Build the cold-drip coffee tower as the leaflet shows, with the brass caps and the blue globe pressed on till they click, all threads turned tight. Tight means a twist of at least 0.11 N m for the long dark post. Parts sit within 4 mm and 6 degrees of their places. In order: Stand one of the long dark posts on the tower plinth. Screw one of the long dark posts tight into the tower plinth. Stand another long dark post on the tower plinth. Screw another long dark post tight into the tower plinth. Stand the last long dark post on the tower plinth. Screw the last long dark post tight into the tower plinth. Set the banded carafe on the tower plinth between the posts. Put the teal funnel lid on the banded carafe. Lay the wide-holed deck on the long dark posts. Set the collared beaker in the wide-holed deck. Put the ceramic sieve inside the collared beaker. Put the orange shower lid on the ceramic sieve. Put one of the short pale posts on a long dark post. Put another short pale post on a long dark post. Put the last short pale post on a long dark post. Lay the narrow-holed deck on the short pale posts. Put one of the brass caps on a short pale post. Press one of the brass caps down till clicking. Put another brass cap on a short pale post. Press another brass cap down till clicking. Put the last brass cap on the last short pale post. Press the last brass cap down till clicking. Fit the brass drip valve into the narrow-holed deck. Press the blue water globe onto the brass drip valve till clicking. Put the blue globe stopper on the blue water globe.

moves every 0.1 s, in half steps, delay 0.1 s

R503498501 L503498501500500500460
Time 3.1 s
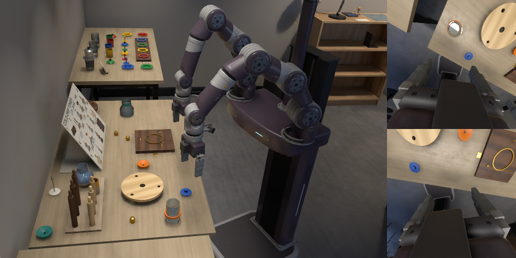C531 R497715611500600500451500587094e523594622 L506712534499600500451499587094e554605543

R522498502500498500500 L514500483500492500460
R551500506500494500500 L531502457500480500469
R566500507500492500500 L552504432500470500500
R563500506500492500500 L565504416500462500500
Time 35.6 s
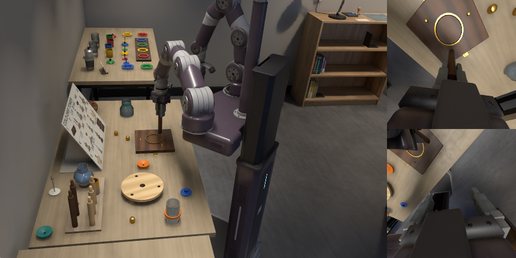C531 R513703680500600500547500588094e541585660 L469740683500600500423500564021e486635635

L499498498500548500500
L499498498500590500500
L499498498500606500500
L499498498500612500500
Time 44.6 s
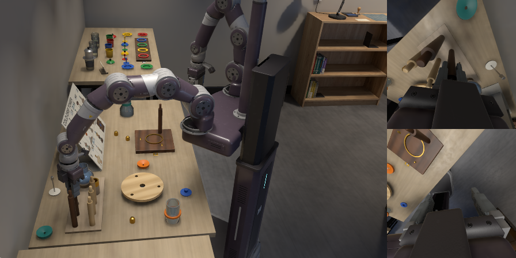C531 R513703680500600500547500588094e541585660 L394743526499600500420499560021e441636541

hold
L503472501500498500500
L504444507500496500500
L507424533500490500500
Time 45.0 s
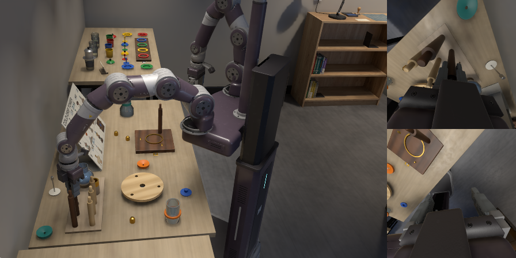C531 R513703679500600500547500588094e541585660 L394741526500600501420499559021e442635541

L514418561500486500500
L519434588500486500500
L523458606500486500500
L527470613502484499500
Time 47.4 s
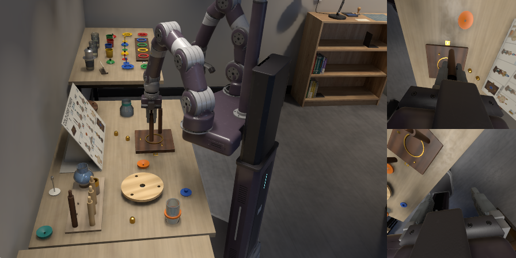C531 R513703680500600500547500588094e541585660 L463728644499600499400499494021e481610614

L549518534502492499500
L526508518
L509502504
hold
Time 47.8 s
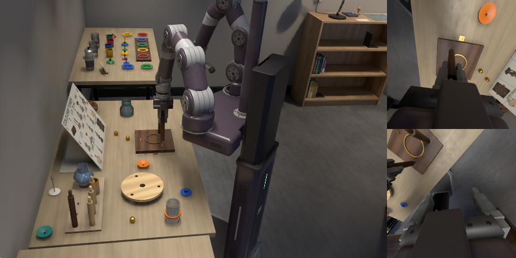C531 R513703680500600500547500588094e541585660 L474732652500600499401500488021e487614621

hold
hold
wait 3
L496504497
L494508497503500501500
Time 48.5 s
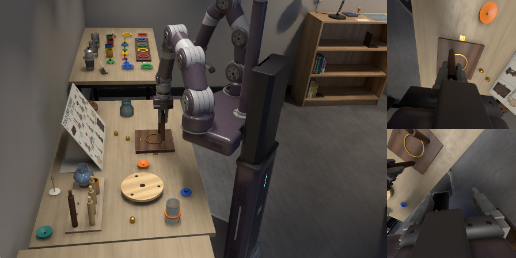C531 R513703680500600500547500588094e541585660 L474732652500600499401500489021e487614621

L496516497
L500520496
L501520497
L501518497
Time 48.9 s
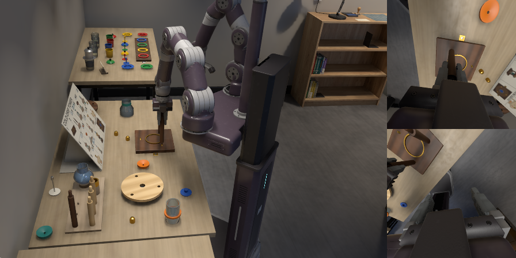C531 R513703680500600500547500588094e541585660 L473735652500600500401500489021e486616622

L503516496
L502512499
L500508500
hold
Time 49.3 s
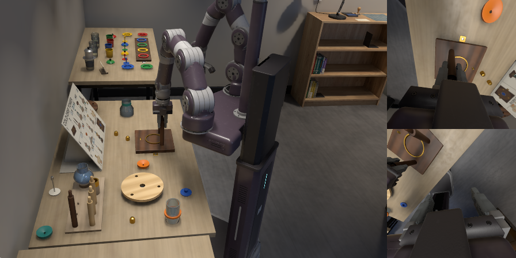C531 R513703680500600500547500588094e541585660 L473739652500600500401500488021e485619623

L500500500
hold
L500500500500506500500
L500500500500544500500
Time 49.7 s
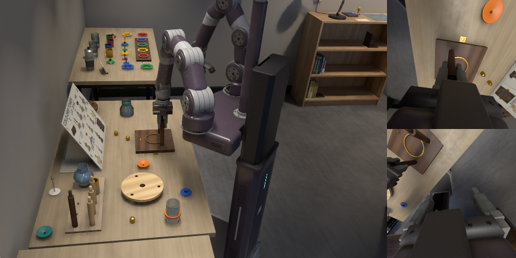C531 R513703680500600500547500588094e541585660 L473739652500600500401500488021e485619624

L500500500500586500500
L500500500500606500500
L500500500500610500500
L500500500500612500500
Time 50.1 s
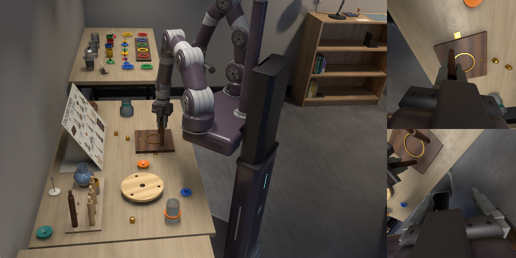C531 R513703680500600500547500588094e541585660 L473739652500600500408500540021e485619624

L500500500500610500500
L500500500500610500500
L500500500500610500500
L500500500500610500500
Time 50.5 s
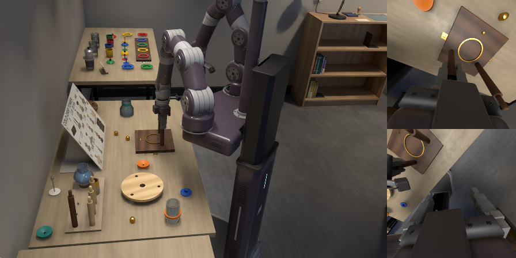C531 R513703680500600500547500588094e541585660 L473740652500600500468499595021e485619624

L500500500500610500500
L500500500500610500500
L500500500500610500500
L500500500500610500500
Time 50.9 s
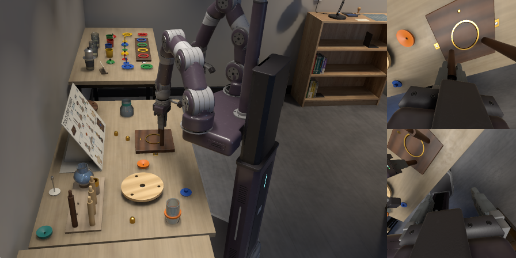C531 R513703680500600500547500588094e541585660 L473740652500600501548499588021e485619623

L500500500500610500500
L500500500500610500500
L500500500500610500500
L499500498498610501500
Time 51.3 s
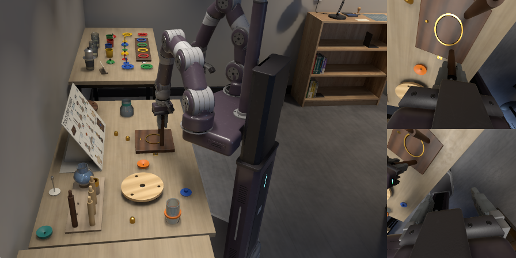C531 R513703680500600500547500588094e541585660 L473740652500600501597500524021e485619623

L499500498498610501500
L499500498500610500500
L499500498500610500500
L500500500501610502500
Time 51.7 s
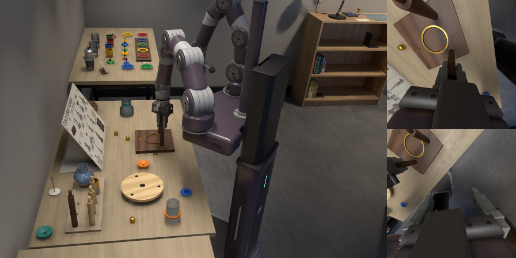C531 R513703680500600500547500588094e541585660 L473740652500600501589500454021e485619623

L500500500501610502500
L499500498501608502500
L500500500501608502500
L500500500501610502500
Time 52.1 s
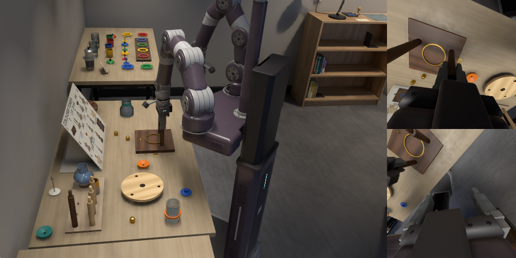C531 R513703680500600500547500588094e541585660 L473740652500600501517500401021e485620623

L500500500501610502500
L500500500501610502500
L500500500501600502500
L500500500501562502500
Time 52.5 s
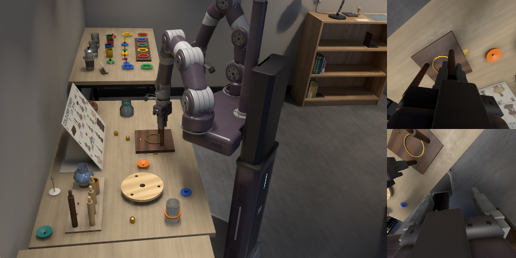C531 R513703680500600500547500588094e541585660 L473740652500600500438500421021e485620623

L500500500501524502500
hold
hold
L500500500500498500510
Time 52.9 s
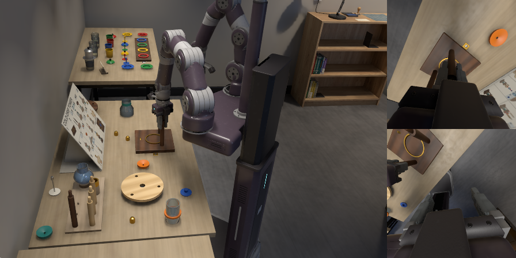C531 R513703680500600500547500588094e541585660 L473740652500600500419500442021e485620624

L500500500500498500508
hold
hold
L501498497501492502500
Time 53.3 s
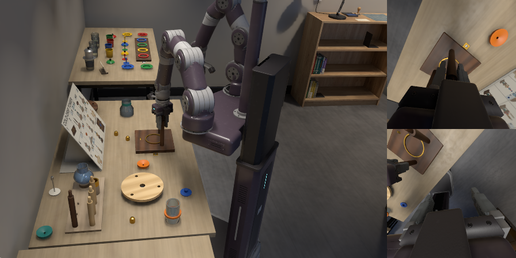C531 R513703680500600500547500588094e541585660 L473740652500600500419500442029e485620624

L501498497501454502500
L501500497500412500500
L501500497500394500500
L501498497500390500500
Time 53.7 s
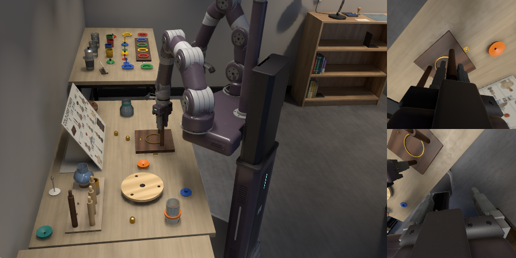C531 R513703680500600500547500588094e541585660 L473740652500600500435500424029e485620624

L501498497500388500500
L501498497500390500500
L502498499501390502500
L500498500501388502500
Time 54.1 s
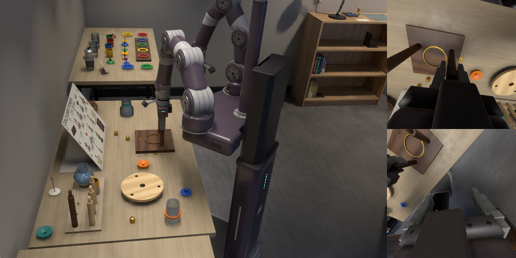C531 R513703680500600500547500588094e541585660 L473740652500600500513500401029e485620623

L501498497500390500500
L501498497500390500500
L501498497500390500500
L501500497500390500500
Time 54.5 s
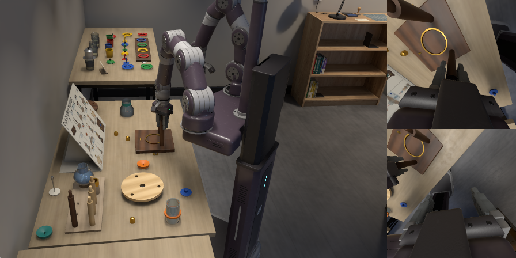C531 R513703680500600500547500588094e541585660 L473740652500600500588500452029e485620623

L502500499500390500500
L502498499500390500500
L501498497501390502500
L499498498501388502500
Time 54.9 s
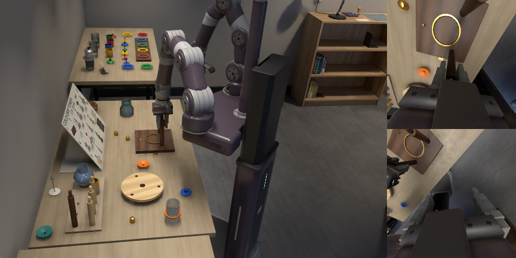C531 R513703680500600500547500588094e541585660 L473740652500600500594500533029e485620623

L502498499502388499500
L502498499502390499500
L501498497500390500500
L501498497500390500500
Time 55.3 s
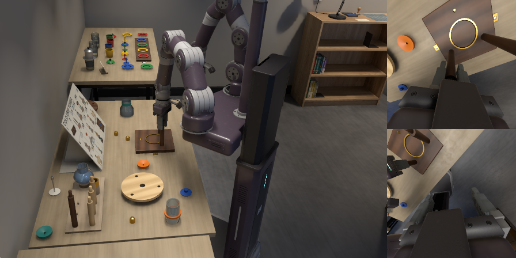C531 R513703680500600500547500588094e541585660 L473740652500600500538500592029e485620623

L501498497501392502500
L501498497501398502500
L502498499500436500500
hold
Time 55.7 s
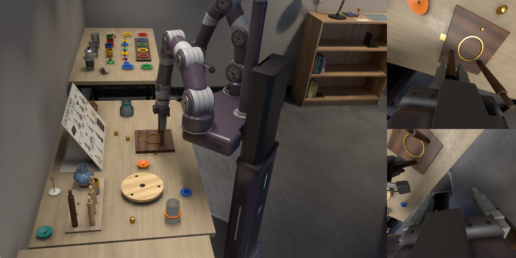C531 R513703680500600500547500588094e541585660 L473740652500600500459500591029e485620623

hold
L501498497500500500471
hold
hold
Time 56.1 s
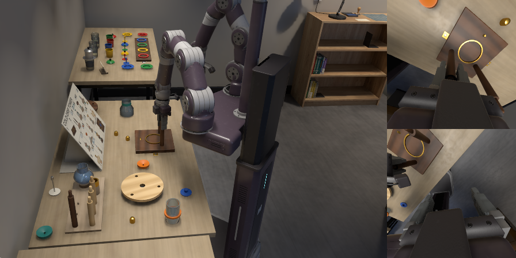C531 R513703680500600500547500588094e541585660 L473740652500600500450500587029e485620623

hold
L500498500500508500500
L500500500500546500500
L500500500502588499500
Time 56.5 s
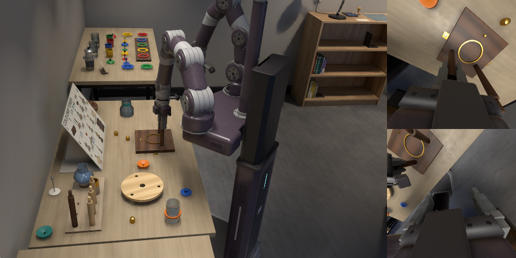C531 R513703680500600500547500588094e541585660 L473740652500600500452500588021e485620623

L500500500502608499500
L500500500500610500500
L500500500500612500500
L500500500500612500500
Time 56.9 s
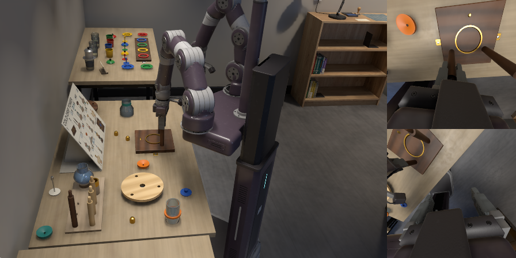C531 R513703680500600500547500588094e541585660 L473740652500600500513500599021e485620623

L500500500500612500500
L500500500500610500500
L500500500500612500500
L500500500500612500500
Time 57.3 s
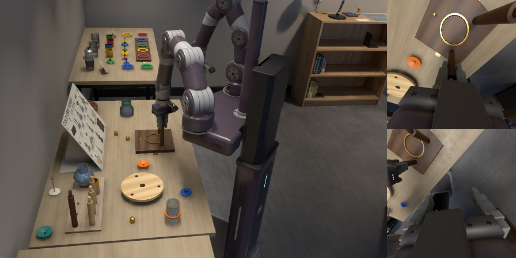C531 R513703680500600500547500588094e541585660 L473740652500600501588500548021e485620623

L500500500500612500500
L500500500500612500500
L500500500500610500500
L500500500500612500500
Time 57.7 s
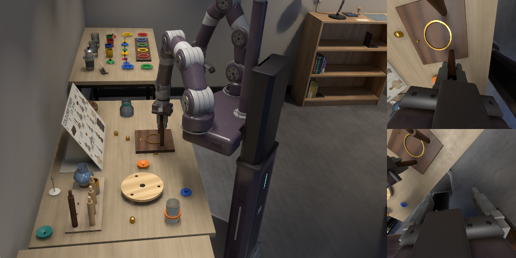C531 R513703680500600500547500588094e541585660 L473740652500600501594500467021e485620623

L500500500500612500500
L500500500500610500500
L500500500500612500500
Re502500499 L500500500500612500500e498498508
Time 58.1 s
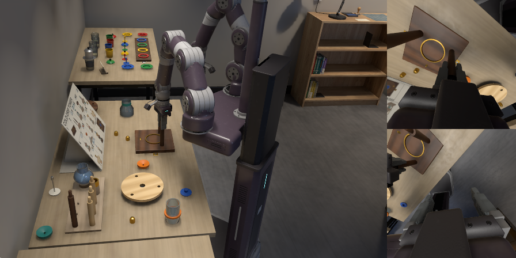C531 R513703680500600500547500588094e541585660 L473740652500600501538500408021e485620623

L500500500500612500500
L500500500500610500500
L500500500500612500500
L500500500500602500500
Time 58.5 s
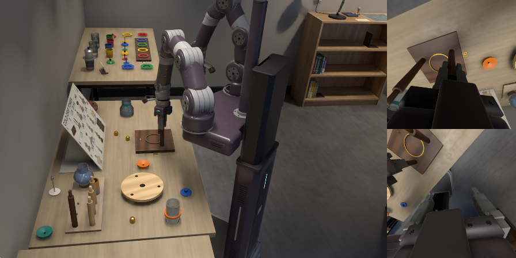C531 R513703680500600500547500588094e541585660 L473740652500600500457500410021e485620624

L500500500500564500500
L500500500500524500500
hold
hold
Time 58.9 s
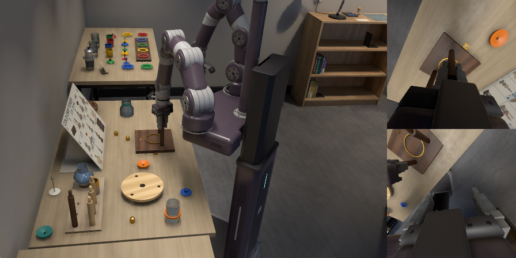C531 R513703680500600500547500588094e541585660 L473740652500600500419500441021e485620624

L500500500500500500510
L500500500500500500508
L501500497
hold
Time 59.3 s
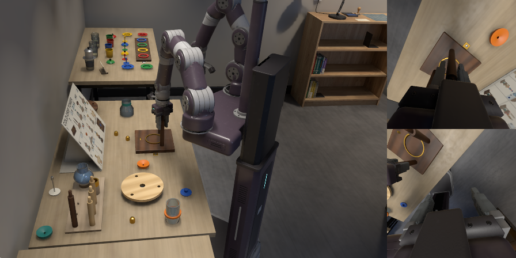C531 R513703680500600500547500588094e541585660 L473740652500600500419500442031e485620624

L503498496501492502500
L501498497501452502500
L501498497500412500500
L501498497500394500500
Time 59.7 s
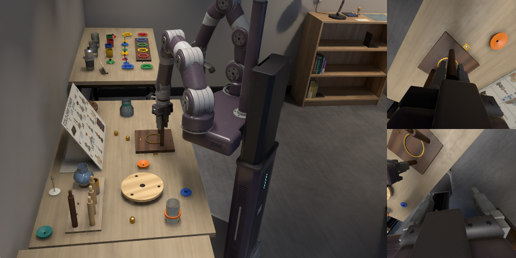C531 R513703680500600500547500588094e541585660 L473740652500600501429500430029e485620624

L501498497500390500500
L501498497500390500500
L501498497500390500500
L502498499500390500500
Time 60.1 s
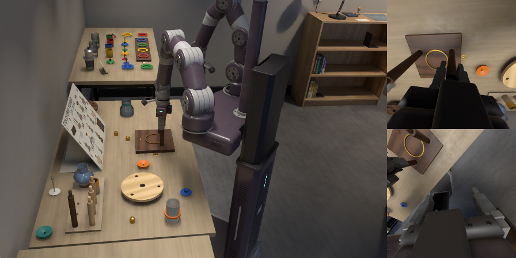C531 R513703680500600500547500588094e541585660 L473740652500600500503500400029e485620624

L502498499500388500500
L501500497501390502500
L499500498501390502500
L502498499500390500500
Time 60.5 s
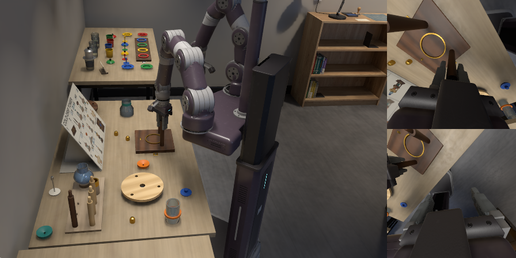C531 R513703680500600500547500588094e541585660 L473740652500600500569500428029e485620624

L501498497500390500500
L501498497500390500500
L501498497502390499500
L502498499502390499500
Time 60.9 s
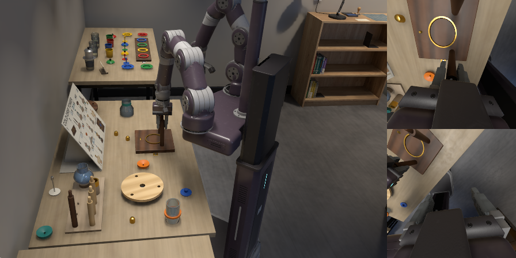C531 R513703680500600500547500588094e541585660 L473740652500600500599500513029e485620624

L501498497500390500500
L501498497500390500500
L502500499500390500500
L502500499500390500500
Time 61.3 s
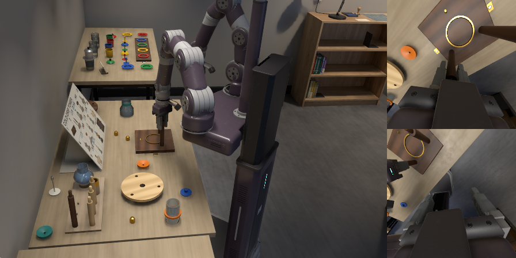C531 R513703680500600500547500588094e541585660 L473740652500600500565500576029e485620624

L501498497500388500500
L501498497500390500500
L501498497501398502500
L501498497501436502500
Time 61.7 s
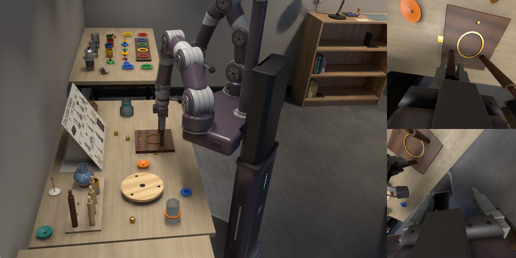C531 R513703680500600500547500588094e541585660 L473740652500600500477500597029e485620624

hold
hold
L502498499500500500471
hold
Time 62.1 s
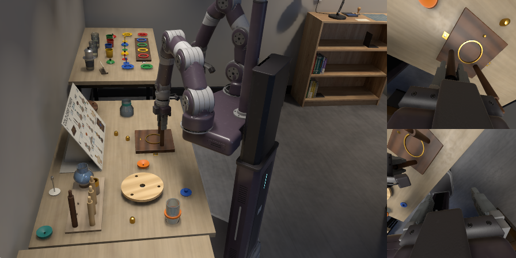C531 R513703680500600500547500588094e541585660 L473740652500600500450500587029e485620624

hold
hold
L500500500502508499500
L500500500502548499500
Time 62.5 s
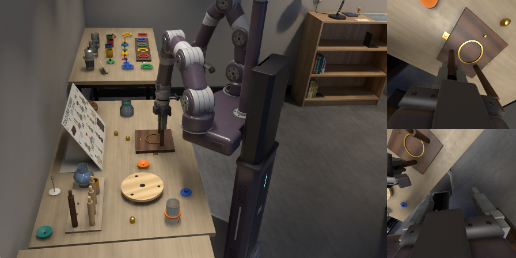C531 R513703680500600500547500588094e541585660 L473740652500600500450500587021e485620624

L500500500500588500500
L500500500500608500500
L500500500500612500500
L500500500500612500500
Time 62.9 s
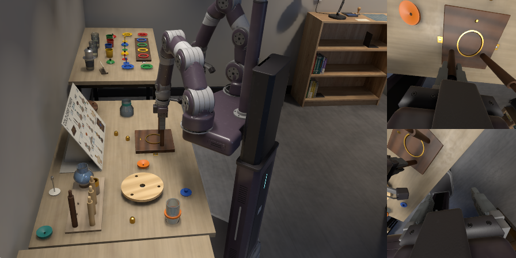C531 R513703680500600500547500588094e541585660 L473740652500600500502500600021e485620624

L500500500500612500500
L500500500500612500500
L500500500500612500500
L500500500500612500500
